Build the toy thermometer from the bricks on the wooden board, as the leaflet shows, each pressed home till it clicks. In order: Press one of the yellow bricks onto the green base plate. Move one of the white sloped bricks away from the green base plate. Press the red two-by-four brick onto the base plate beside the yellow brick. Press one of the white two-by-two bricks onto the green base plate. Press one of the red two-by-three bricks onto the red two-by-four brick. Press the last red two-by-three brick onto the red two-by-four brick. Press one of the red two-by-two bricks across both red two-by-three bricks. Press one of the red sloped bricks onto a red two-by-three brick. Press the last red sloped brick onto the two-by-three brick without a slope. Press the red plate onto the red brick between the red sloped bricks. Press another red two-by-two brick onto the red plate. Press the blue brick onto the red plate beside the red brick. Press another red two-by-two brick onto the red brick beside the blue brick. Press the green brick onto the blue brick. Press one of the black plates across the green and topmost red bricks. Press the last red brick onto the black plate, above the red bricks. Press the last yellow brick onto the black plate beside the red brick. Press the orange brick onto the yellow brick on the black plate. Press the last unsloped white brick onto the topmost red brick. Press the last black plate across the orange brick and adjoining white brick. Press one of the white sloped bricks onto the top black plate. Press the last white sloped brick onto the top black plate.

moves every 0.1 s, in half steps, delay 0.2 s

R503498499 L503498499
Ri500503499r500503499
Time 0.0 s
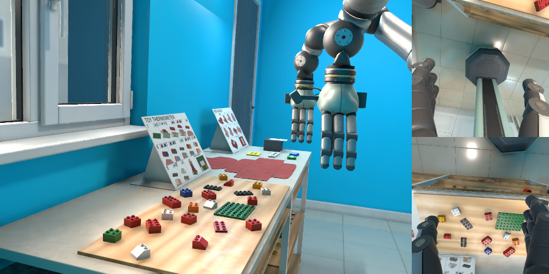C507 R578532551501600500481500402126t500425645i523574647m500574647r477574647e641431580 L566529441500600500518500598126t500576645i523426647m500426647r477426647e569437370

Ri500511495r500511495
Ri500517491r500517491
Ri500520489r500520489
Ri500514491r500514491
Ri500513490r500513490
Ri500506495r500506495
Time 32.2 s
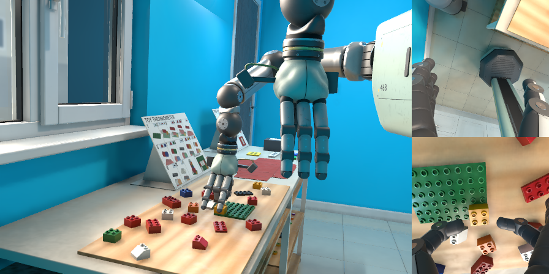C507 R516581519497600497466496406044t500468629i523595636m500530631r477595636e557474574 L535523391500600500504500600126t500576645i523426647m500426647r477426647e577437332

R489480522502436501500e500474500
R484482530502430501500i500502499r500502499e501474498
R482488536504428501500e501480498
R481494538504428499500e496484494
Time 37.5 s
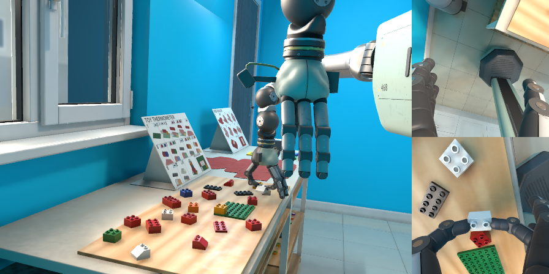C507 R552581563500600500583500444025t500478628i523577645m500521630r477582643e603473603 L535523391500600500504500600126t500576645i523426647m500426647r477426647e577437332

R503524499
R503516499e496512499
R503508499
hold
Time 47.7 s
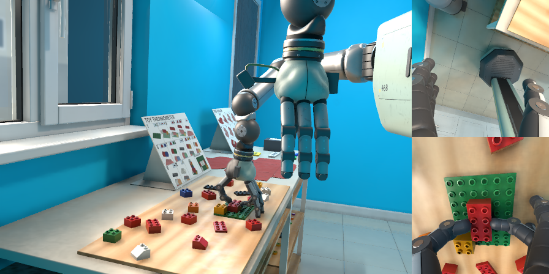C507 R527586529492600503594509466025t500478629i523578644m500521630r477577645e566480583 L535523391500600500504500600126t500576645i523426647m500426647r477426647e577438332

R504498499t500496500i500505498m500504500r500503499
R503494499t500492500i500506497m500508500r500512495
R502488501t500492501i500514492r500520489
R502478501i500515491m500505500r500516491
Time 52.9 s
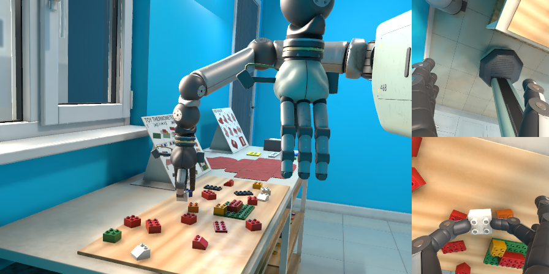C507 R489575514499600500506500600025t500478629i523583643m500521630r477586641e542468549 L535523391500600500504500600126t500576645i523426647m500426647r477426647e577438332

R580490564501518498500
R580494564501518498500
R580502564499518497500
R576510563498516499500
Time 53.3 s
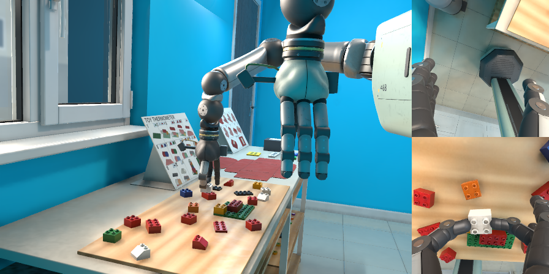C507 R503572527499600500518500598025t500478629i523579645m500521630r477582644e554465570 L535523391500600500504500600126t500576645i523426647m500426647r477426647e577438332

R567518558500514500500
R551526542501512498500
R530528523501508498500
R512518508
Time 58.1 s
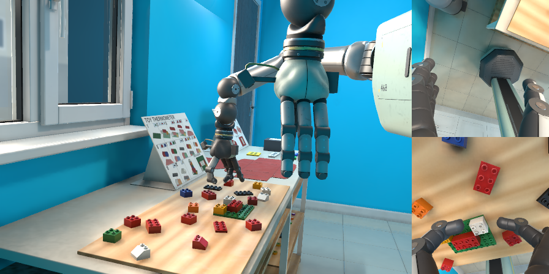C507 R513575553498600494566506575044t500468629i523602630m500530631r477599632e574469590 L535523391500600500504500600126t500576645i523426647m500426647r477426647e577437332

R479518527507536498500
R492512510504518499500
R499502502502506501500
hold
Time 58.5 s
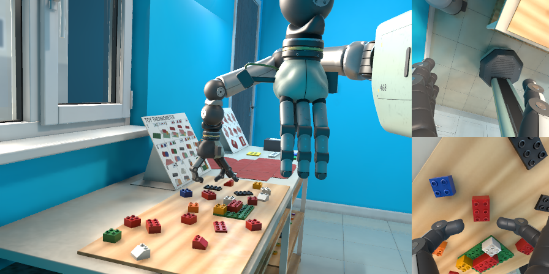C507 R506578562500600499587500550044t500468629i523602629m500530631r477598633e568470585 L535523391500600500504500600126t500576645i523426647m500426647r477426647e577437332

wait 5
R503498499
hold
hold
R499520502
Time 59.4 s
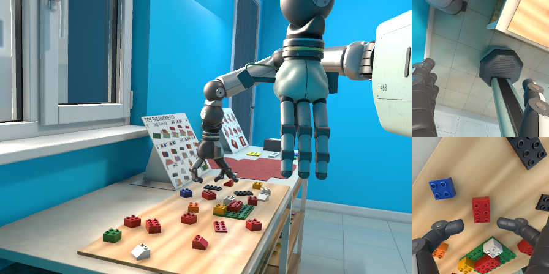C507 R505578562500600499587500549044t500468629i523602629m500530631r477598633e568471585 L535523391500600500504500600126t500576645i523426647m500426647r477426647e577437332

R496538505502498501500t500503500m500498500
R499540504t500506500m500495500
R500534500t500506500
R502524501m500495500
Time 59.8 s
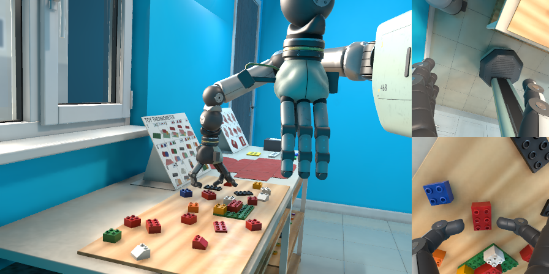C507 R505582563500600500587500550044t500469629i523602629m500530631r477598633e566473584 L535523391500600500504500600126t500576645i523426647m500426647r477426647e577437332

R503514499t500504500m500495500
R503504499m500495500
Rm500501500
Rt500503499m500502500
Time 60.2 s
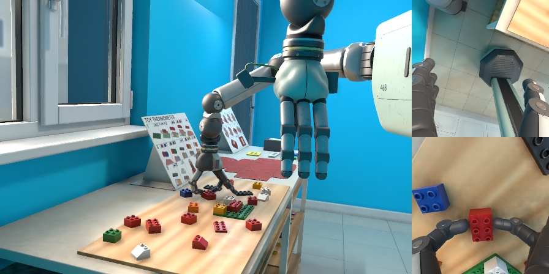C507 R505588563500600500587500550031t500475630i523602629m500524631r477598633e565476582 L535523391500600500504500600126t500576645i523426647m500426647r477426647e577437332

Rt500502498m500493497r500504497
Rt500510494i500497502m500480490r500501499
Rt500516490i500494505m500470482r500498502
Rt500518489i500493505m500472482r500493505
Rt500519489i500494505m500471482
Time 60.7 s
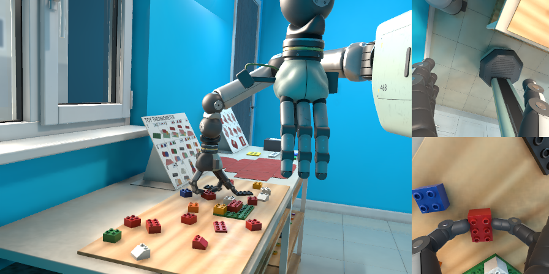C507 R505588563500600500587500550028t500477629i523602629m500522630r477600632e565476583 L535523391500600500504500600126t500576645i523426647m500426647r477426647e577437332

R502494501i500494505r500494505
R502488501t500519489i500493504r500493504
R503478499i500493505m500470480r500493504
R503470497500502500500t500519488i500494504r500493504
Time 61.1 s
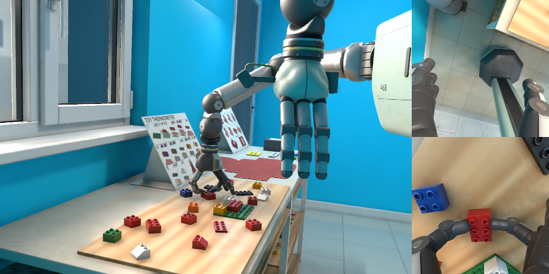C507 R505588563500600500587500550025t500477629i523595635m500520630r477594636e565476583 L535523391500600500504500600126t500576645i523426647m500426647r477426647e577437332

R510462482500512500500i500493504r500493504
R520454465498526499500i500495503r500493504
R533452439498540499500
R543458420500550500500i500497501r500496502
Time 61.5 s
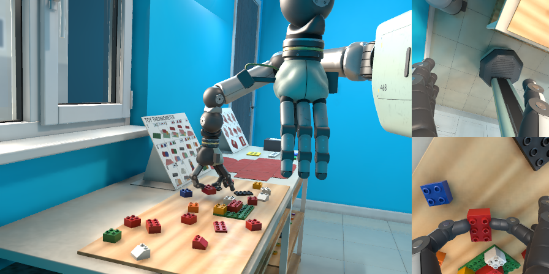C507 R505583562500600500588500548025t500477629i523588640m500520630r477586641e567473584 L535523391500600500504500600126t500576645i523426647m500426647r477426647e577437332

R548466406500554500500e494490494
R551474403498556499500
R551486403499556497500i500497501r500498501
R549496409499556497500i500496502
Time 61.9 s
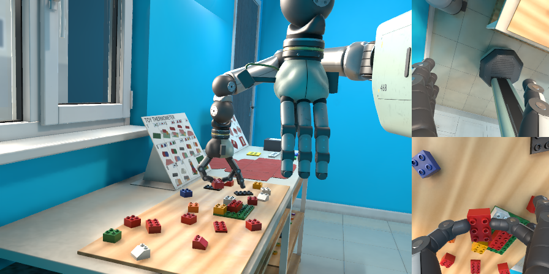C507 R514573545499600500599501513025t500477629i523582643m500520630r477580644e568471585 L535523391500600500504500600126t500576645i523426647m500426647r477426647e577438332

R536512434500546500500
R524522459500532500500
R513516479498518499500
R504504493498506499500
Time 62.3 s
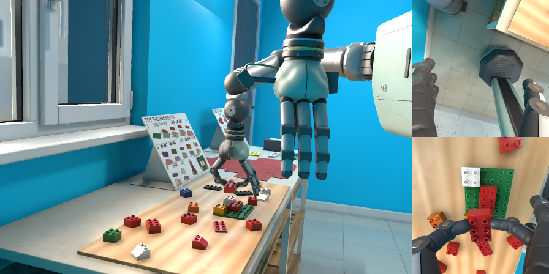C507 R524572527499600500596501473025t500477629i523578645m500520630r477578645e564473582 L535523391500600500504500600126t500576645i523426647m500426647r477426647e577438332

hold
hold
R503510503501500503500
R504522506501502504500
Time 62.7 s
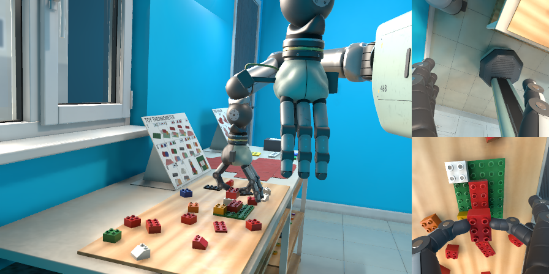C507 R525574524500600500594500466025t500477629i523577645m500520630r477578645e563474580 L535523391500600500504500600126t500576645i523426647m500426647r477426647e577438332

R503524505501502504500
R503520503
R502516501
R503510499
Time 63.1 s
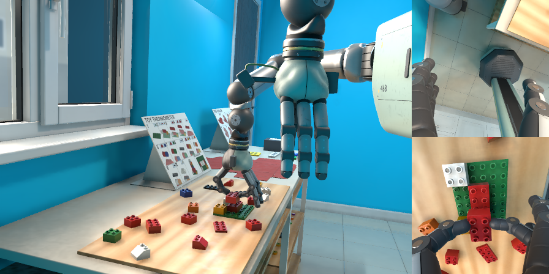C507 R525579525498600500594502465025t500477629i523577645m500520630r477578645e563476581 L535523391500600500504500600126t500576645i523426647m500426647r477426647e577438332

R501504496
R501502496
R499502502
R499500504
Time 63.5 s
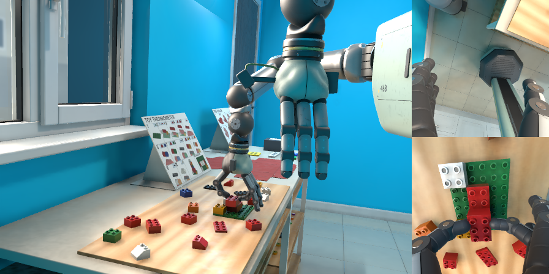C507 R525581524498600501594503465025t500477629i523577645m500520630r477578645e563478580 L535523391500600500504500600126t500576645i523426647m500426647r477426647e577438332

R500500506
R504502506
R508502501
R509502499
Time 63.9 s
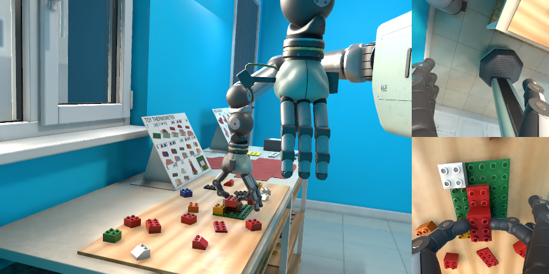C507 R525581525497600500594503465025t500477629i523577645m500520630r477578645e563478580 L535523391500600500504500600126t500576645i523426647m500426647r477426647e577438332

R505502497
R503504497
R503514499
R504522501e492506491
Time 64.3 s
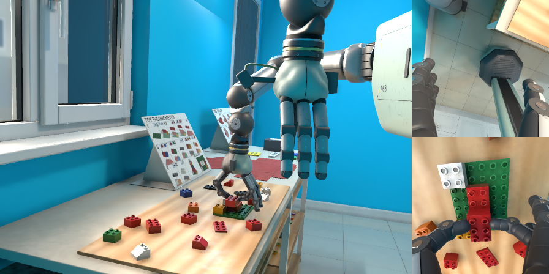C507 R525581525497600500594503465025t500477629i523577645m500520630r477578645e563478581 L535523391500600500504500600126t500576645i523426647m500426647r477426647e577438332

R504520501
hold
hold
hold
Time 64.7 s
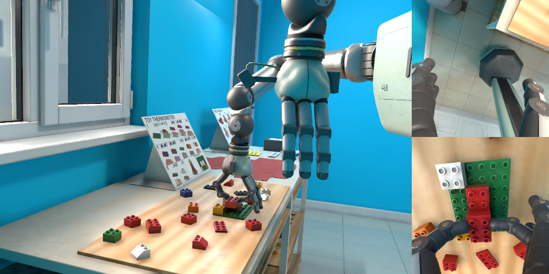C507 R525582525497600501594503465026t500477628i523577645m500520629r477578645e563478580 L535523391500600500504500600126t500576645i523426647m500426647r477426647e577438332

R504506501t500510496m500483493
R504498501t500500501m500499500
R504498501t500499500
Rm500501500
Rt500499500
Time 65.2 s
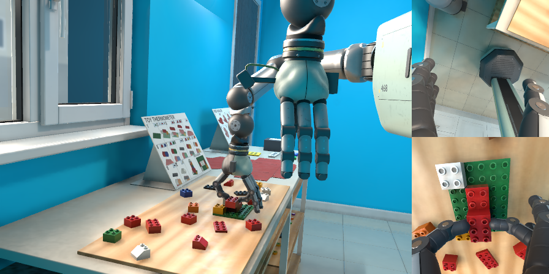C507 R525582525497600500594503465026t500476628i523577645m500520630r477578645e563478580 L535523391500600500504500600126t500576645i523426647m500426647r477426647e577438332

R502498501t500499500m500501500
R502492501t500495500i500502499m500505500r500502499
R503486499t500491500i500513493m500510500r500513493
R503478499t500492500i500516491r500515491
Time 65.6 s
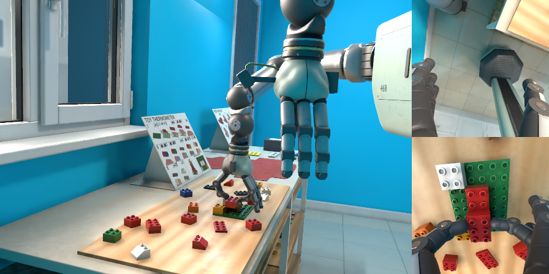C507 R525582525497600501594503465029t500475628i523577645m500521630r477578645e563477580 L535523391500600500504500600126t500576645i523426647m500426647r477426647e577438332

R500472500t500496501i500516490m500505501r500515491
R495470496500506500500i500513491r500512491
R489470490500516500500i500510492r500510492
R475470479500530500500t500501500i500508494r500507494
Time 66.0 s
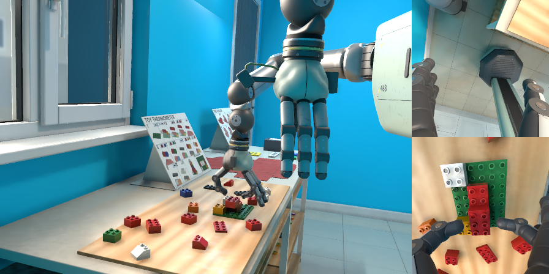C507 R525578525497600501594503465044t500468628i523589639m500530630r477589639e563475581 L535523391500600500504500600126t500576645i523426647m500426647r477426647e577438332

R462470468500544500500r500505496e464476463
R451476463500558500500e456470450
R447482457499568502500e455472445
R447488457499572502500e457486439
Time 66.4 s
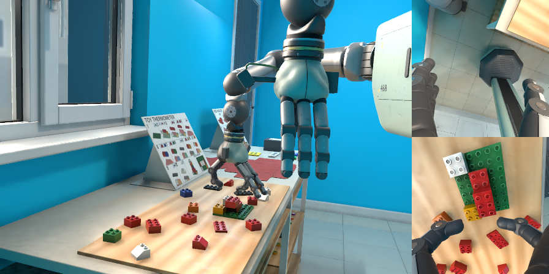C507 R520571520498600501584503446044t500468629i523602630m500530631r477601630e559472576 L535523391500600500504500600126t500576645i523426647m500426647r477426647e577437332

R446488459497572501500e460484436
R444492458497574501500e461488432
R442492458499572502500e464498436
R447498457497572501500e468506437
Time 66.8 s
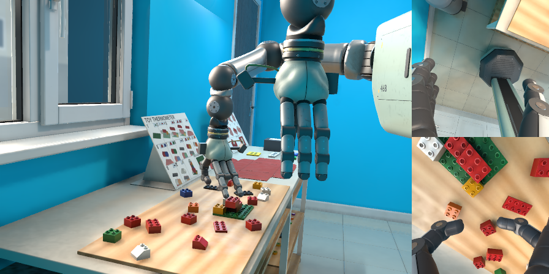C507 R508569511498600502544502410044t500468629i523603629m500530631r477602629e550467564 L535523391500600500504500600126t500576645i523426647m500426647r477426647e577438332

R447498457497572501500e470504431
R445502461499570502500e473512430
R446504459497572501500e476514427
R447504457497572501500e478514421
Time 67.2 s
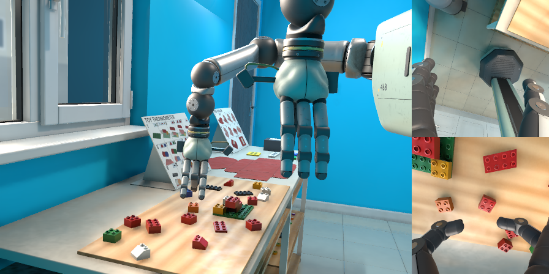C507 R495568501499600502489502401044t500468629i523603629m500530631r477602629e543467549 L535523391500600500504500600126t500576645i523426647m500426647r477426647e577437332

R446506459497570501500e481524418
R445512461497570501500e486534409
R447516462497570503500
R454520466499562504500
